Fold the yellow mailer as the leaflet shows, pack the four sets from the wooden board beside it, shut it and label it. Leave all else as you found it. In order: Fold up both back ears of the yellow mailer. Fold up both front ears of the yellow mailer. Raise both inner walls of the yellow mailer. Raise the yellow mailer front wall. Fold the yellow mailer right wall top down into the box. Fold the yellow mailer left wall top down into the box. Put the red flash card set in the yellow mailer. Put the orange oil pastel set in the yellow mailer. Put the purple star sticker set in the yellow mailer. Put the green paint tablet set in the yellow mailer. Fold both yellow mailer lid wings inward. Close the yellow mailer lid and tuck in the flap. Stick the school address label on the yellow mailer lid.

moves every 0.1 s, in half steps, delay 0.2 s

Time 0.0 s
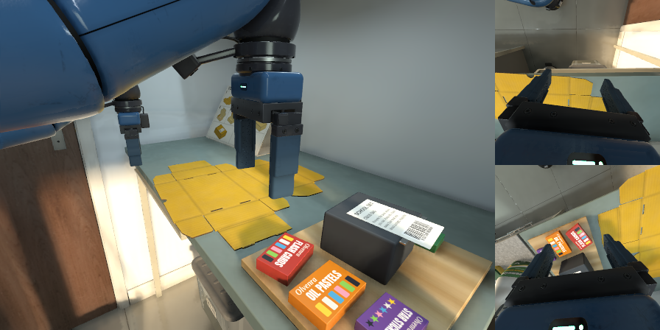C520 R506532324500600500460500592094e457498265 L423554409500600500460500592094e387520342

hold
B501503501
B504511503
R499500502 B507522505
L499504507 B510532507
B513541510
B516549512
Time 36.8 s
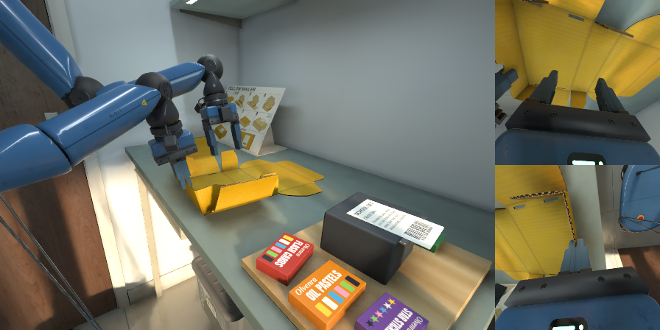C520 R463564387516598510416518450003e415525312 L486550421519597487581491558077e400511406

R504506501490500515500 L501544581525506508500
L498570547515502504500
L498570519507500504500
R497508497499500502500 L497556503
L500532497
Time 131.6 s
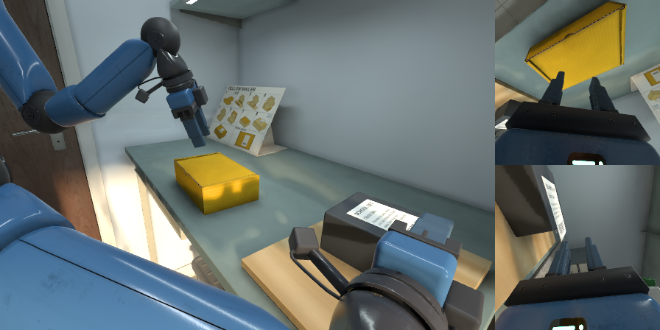C520 R556542309572500570500400500030e440520290 L473536396527594522504476597049e387519389

R506534508500502500500
R506538508
R508532512 L500500500500498500500
R516514518
R525502523500500500495
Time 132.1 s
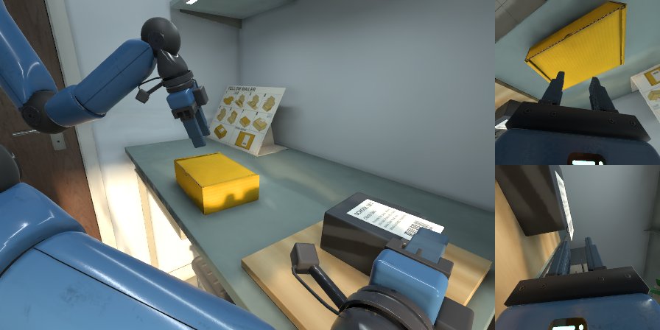C520 R557549310573500569500400500030e443518289 L473537396527594522504476597049e387519389

R527500524
R527500524500500500490
R525498523
R517498517
R508500506
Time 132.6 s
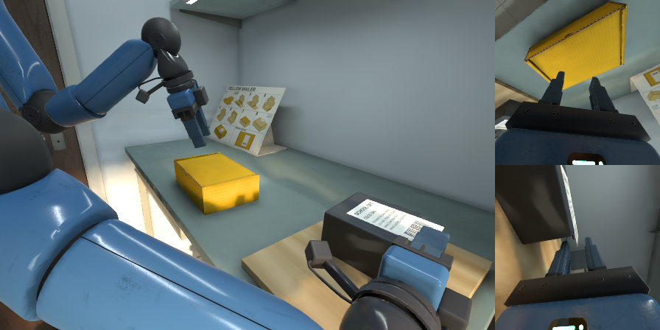C520 R563551316572500569500400500030e451515290 L473537396526594522503476597049e387519389

hold
hold
R499498502500500500480
hold
hold
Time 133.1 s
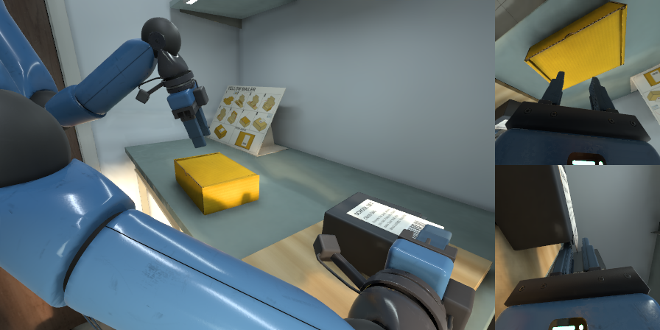C520 R566551318572500569500400500020e454513291 L473537396526594522503476597049e387519389

hold
hold
hold
R501492498
R504484495
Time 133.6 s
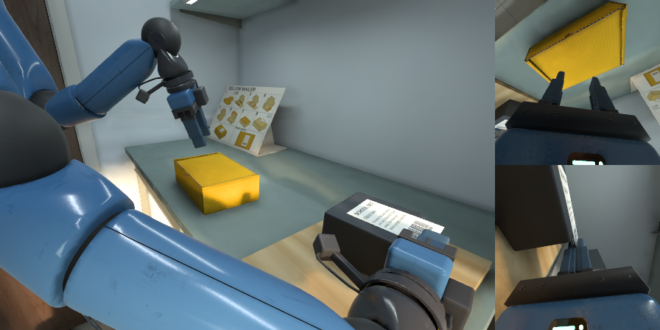C520 R566551318573500569500400500004e454513291 L473537396526594522503476597049e387519389

R504480493
R504478493
R501488496
hold
hold
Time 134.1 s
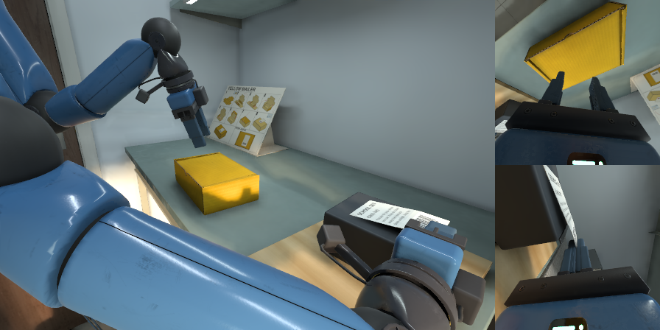C520 R566547317572500569500400500004e452514291 L473537396526594522503476597049e387519389

R499498502
hold
hold
R495478493 L508496494498494499500
R488456490498500499500 L517492486497488497497
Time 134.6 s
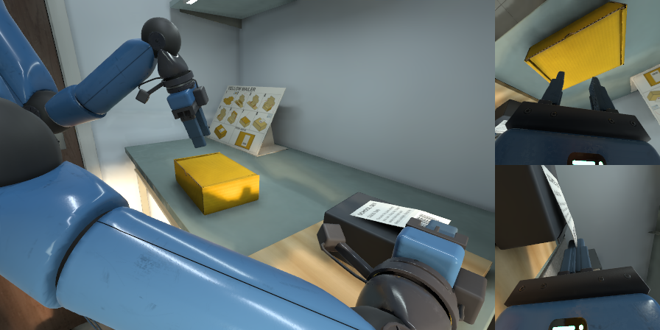C520 R566547317573500569500400500004e452514291 L473537396526594522503476597049e387519389

R467444499495500493500 L524488481498484496500
R449442512490500487500 L528486479497482495500
R439456533485500480500 L530486476495480496500
R441472550480500474500 L530486476495478496497
R448484553480500471500 L532488477494478495500
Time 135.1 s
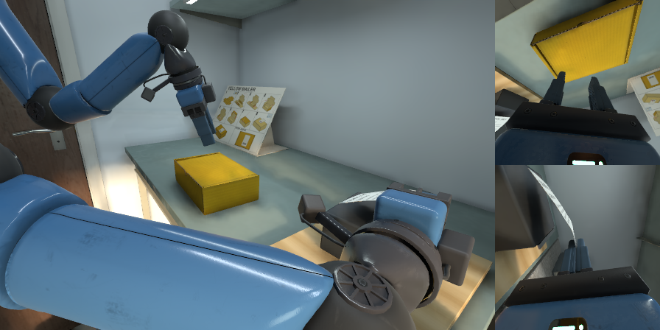C520 R558535318573500569494400506004e440520293 L479534392526594524489479597046e392516387

R452488549479498469500 L532488477495480493500
R456490544477498471500 L532486477497480495500
R456492541479500472500 L532486474495480496496
R456494541479500472500 L530486473495480496500
R457494540477498471500 L530486476495480496500
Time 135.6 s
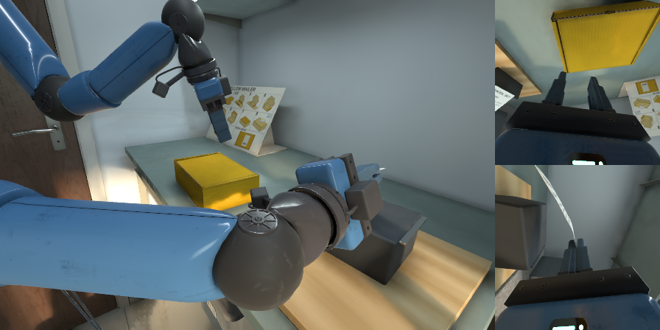C520 R545531331572494569468409526004e424525298 L488531386525594525469483593039e401511383

R460494539477498471500 L531486479494478495500
R461498538479500472500 L530488476495478493496
R462500536479500472500 L532488474497480495500
R462500536479500472500 L532486474495480496500
R462500536479500472500 L530484476494480495500
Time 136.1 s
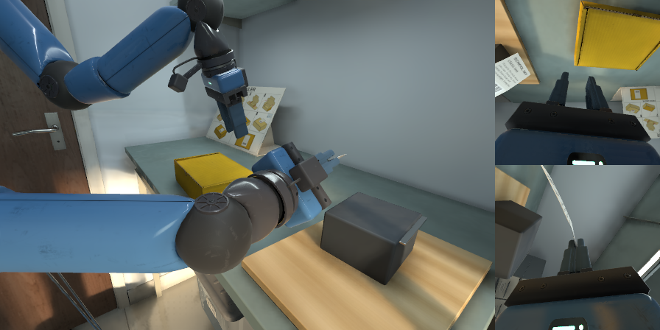C520 R533530342570490571446428543004e414526300 L496528379524594526450489586035e410504379

R464502535477498471500 L530486476495480493496
R464502535477498471500 L530486476497478495500
R464504535479500472500 L532486477495478496500
R465506533478500474500 L532488477495480496500
R465506533476500473500 L531492479495480496497
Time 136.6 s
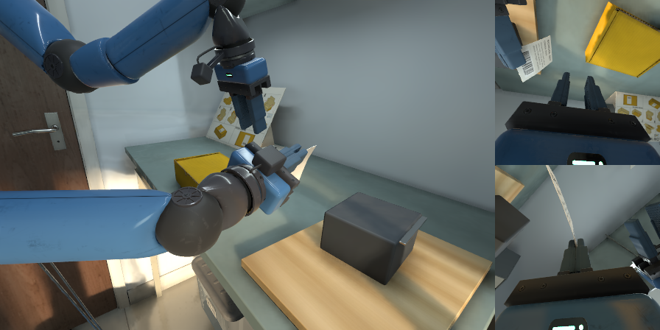C520 R523531352566487574430456556004e406527299 L505524372522594527433495574031e418495375

R465506533477500471500 L530502483495482496500
R465506533479498472500 L526512490497486495500
R466508532479498472500 L517518498498492496500
R470506530481500476500 L507520504
R480504518489500485500 L503512503
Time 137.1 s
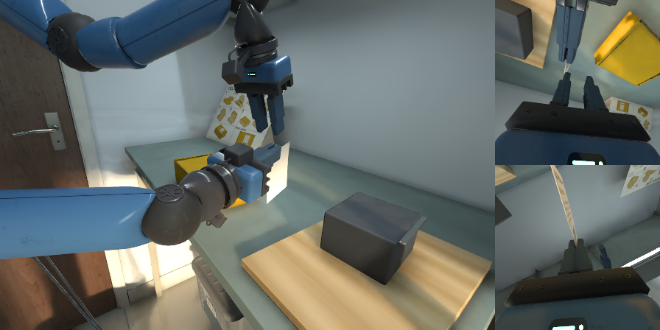C520 R514532361563486577422488562004e401526298 L513525368521594527422500562028e425485372

hold
L500498500
hold
hold
hold
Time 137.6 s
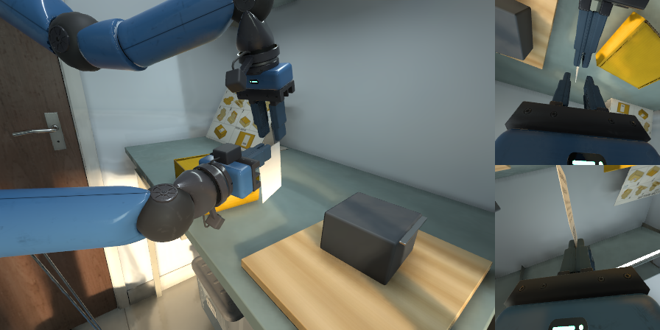C520 R510533364561486578422500562004e399526297 L514527368521594527421500562028e425485372

hold
hold
L500498500
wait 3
L503516505500500500497
L507532511500500500492
L507536511
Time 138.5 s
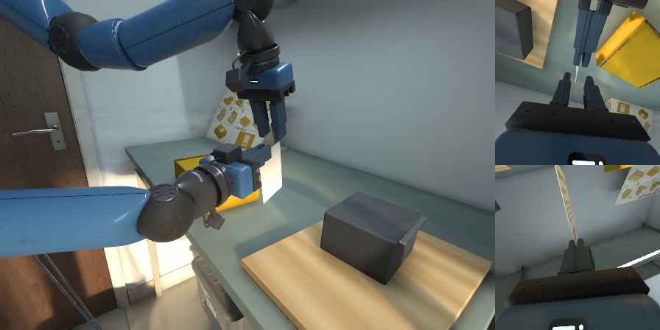C520 R511533364561486578422500562004e399526297 L514527368521594527421500562028e425485372

L508532509
L505520507
hold
hold
L498500499500500500480
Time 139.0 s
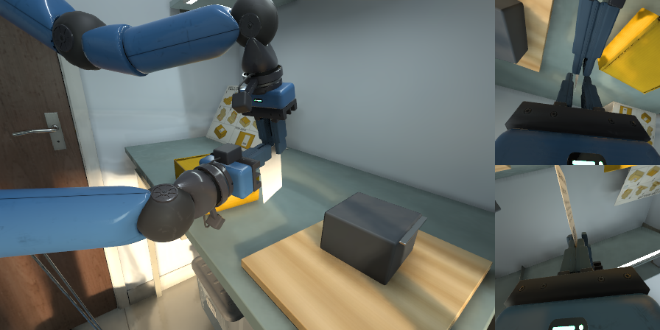C520 R511533364561486578422500562004e399526297 L516535371521594527421500562020e426484374

hold
hold
hold
hold
hold
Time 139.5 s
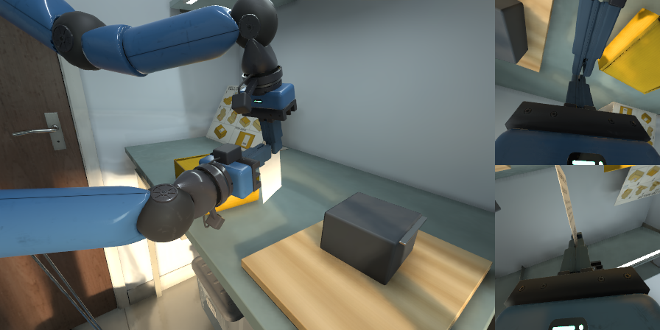C520 R511533364561486578422500562004e399526297 L516535371521594527421500562000e425484374

R499500502500500500512
hold
R500500500
hold
hold
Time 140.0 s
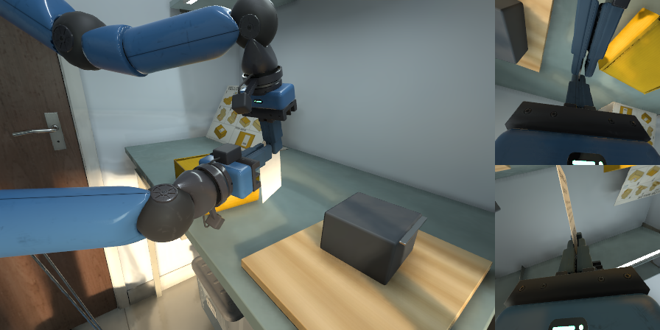C520 R510533364561486578422500562014e399526297 L516535371521594527421500562000e425484374

hold
R495500496
R489502488
R482502478500500500503
R477502471
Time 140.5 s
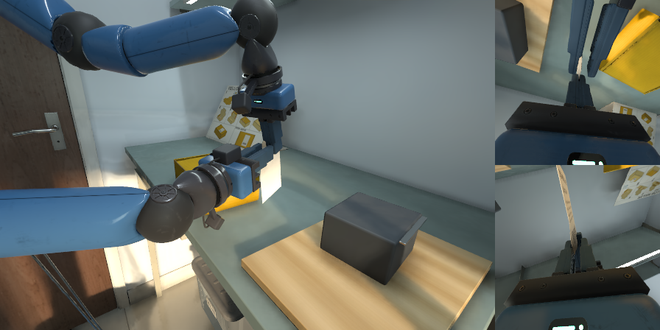C520 R510533364561486578422500562016e399526297 L516535371521594527421500562000e425484373

R484504469496500502500 L493488502504504501500
R501502470489498507500 L484470507514512501500
R513500472484498510500 L477458512521518499500
R516500474483498512497 L472458516526522500500
R513502477481498513496 L469464516528522500500
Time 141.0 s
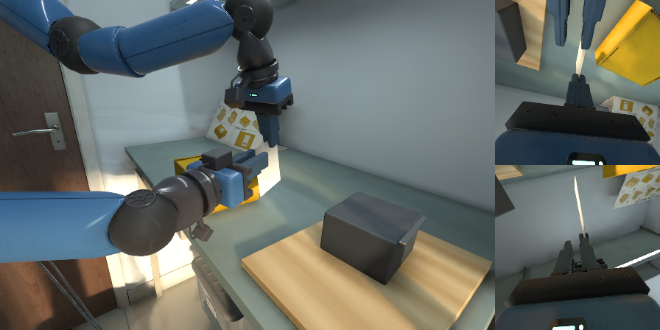C520 R507534356561493579421500561019e393526297 L513531372523592532425495566000e424486373

R512502482480498512500 L467472515530522501500
R511500486480498512500 L469480516530522501500
R510500490481498513500 L470484514530522501500
R509502492481498513500 L472490516530522501500
R509502495481498513500 L471494513527522502500
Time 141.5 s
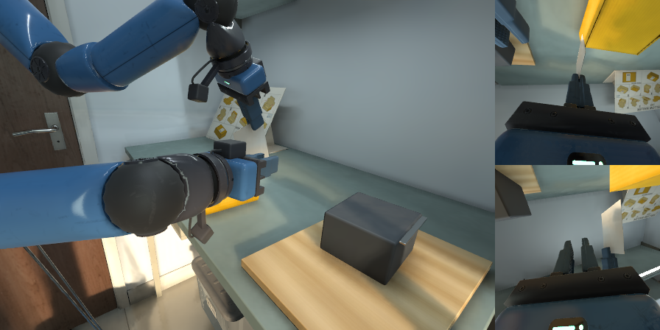C520 R511535350559514579420502560019e396526299 L505522376531581549441476577000e415497371

R508500496480496512497 L471498513527522502500
R506502499480496512500 L473500514530522501500
R504502501481498513500 L473504514530522501500
R502502504481498513500 L473508514528522500500
R501500508480498512500 L473510514528522500500
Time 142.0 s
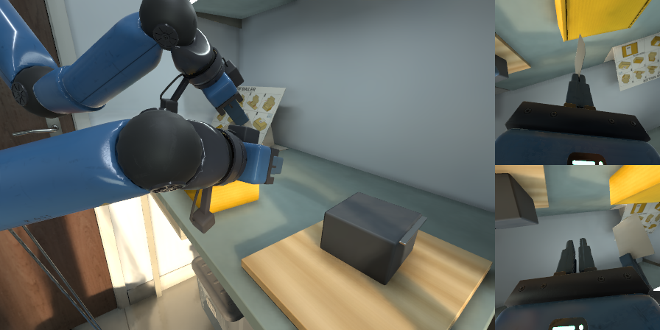C520 R513536349554535576418503557011e402526299 L497522379542567561459454579000e403507371

R497500516480498512500 L474512512528522500500
R493502521481498513497 L474514512528522500500
R490504528481498513500 L474516512528522500500
R488502534483496512500 L474518512527522502500
R487502538483496512500 L474520512527522502500
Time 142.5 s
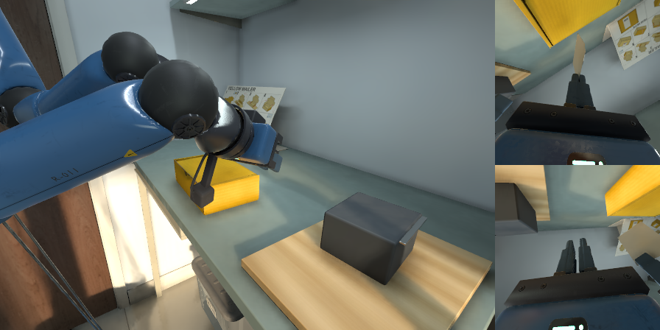C520 R513536353547554569417503555009e408527300 L490525383556550566475434571000e389517375

R487504538481498513500 L477522512528522500500
R487502538480498512500 L477524512528524500500
R484502539480496512500 L477524512528524500500
R484502539481496513503 L478524511528522500500
R484502539481498513503 L478524511528522500500
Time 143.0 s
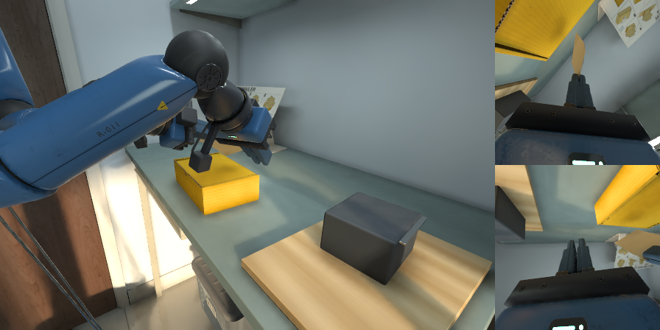C520 R509537363539571559415503552007e416526303 L484531386570533563490417554000e373523381

R485502537481498513503 L480526512528522500500
R485502537481498513496 L481526510528522500500
R485502537481498513500 L482526509527522502500
R484502539481496513490 L482526509527522502500
R484502539481496513500 L484526507528524500500
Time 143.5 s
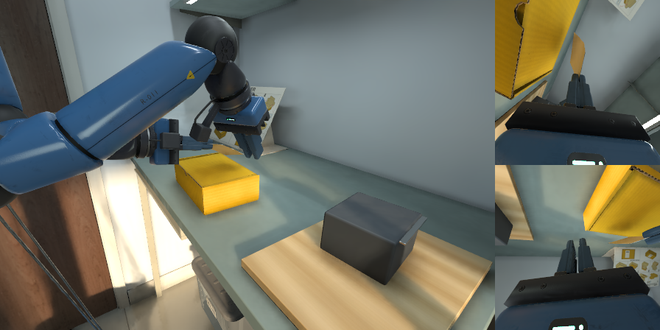C520 R505538374528584546414502550009e425524310 L478538389582517554500405531000e358526388

R486500535483498512500 L485526506528524500500
R488500534483498512500 L486526507527522502500
R490500525488498508500 L489520504520516501500
R495498512495498503500 L494510501508508499500
hold
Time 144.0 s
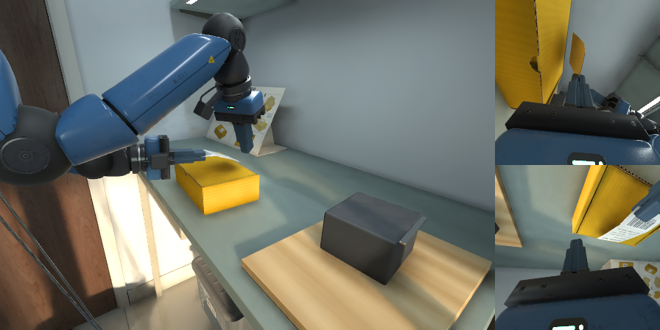C520 R501538384517593531412500548000e434520320 L474545391592506539505400505000e346526393

R500500497500500500500 L501498498
hold
L500498500500500500500
R499500504 L500500500
R492506519 L503510497
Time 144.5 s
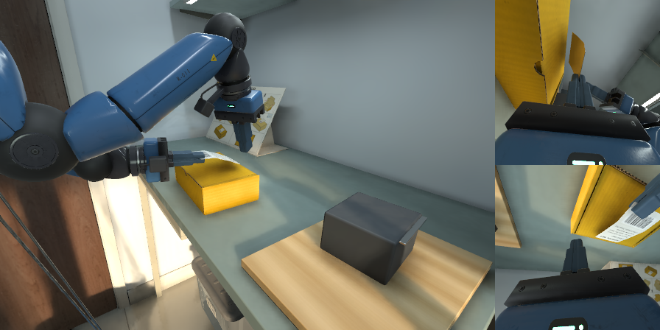C520 R501538384516594530412500548000e435519322 L474546391593505537504400503000e345526393

R484512539 L506518492499498504500
R475518559 L504524493493498512500
R466524576 L499528494488500518500
R464532582 L497518497491500514500
R469538576
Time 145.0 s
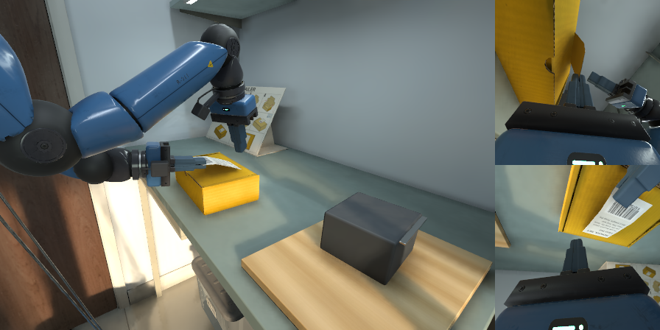C520 R496542394516594530412500548000e434518325 L475550390592512537510401507000e347526393

R479548548 L500500500499500502500
R490550518
R499540502
R501524498
R500512497
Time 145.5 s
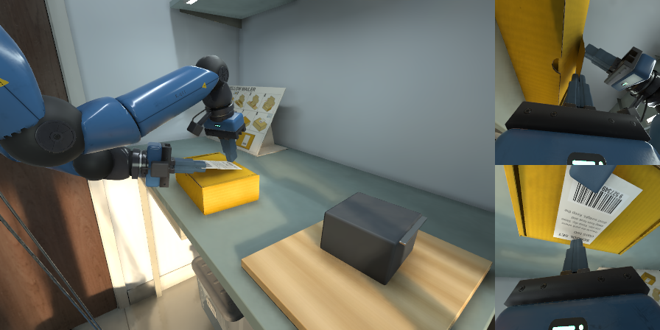C520 R491554408516594530412500548000e432517330 L475551390591517537515402510000e347526393

R498510499 L499498502500500500512
L499494502
L497492500500500500514
L494494498
L490496497
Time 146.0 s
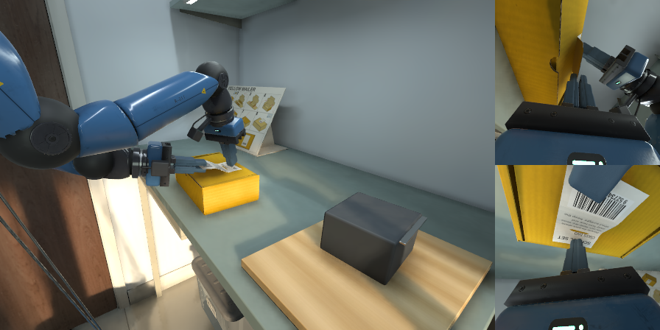C520 R491555408517594530412500548000e432518330 L475551389591517537515402510013e347526393

L479496493
L470494489
L463490485
L460490485
L475492492
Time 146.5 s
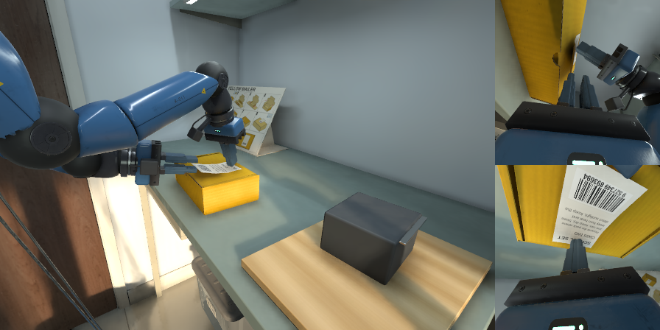C520 R491555408517594530412500548000e432518330 L469549387591517537515402510014e343526395

hold
hold
L503502500
R500506500 L500498500500500500509
R500492500 L495478506
